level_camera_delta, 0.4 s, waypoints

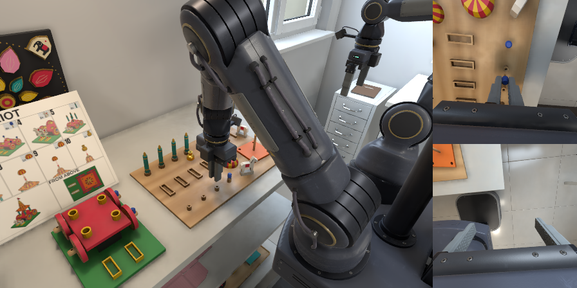R 444 338 830, 0 100 0, 71 0 71, 110. L 10 527 607, 0 100 0, 71 0 -70, 11. Base. Camera 600, 1 57 82, 100 -3 0

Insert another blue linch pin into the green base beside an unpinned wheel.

R500500499500500499500 L440440470501500500489 B500500500
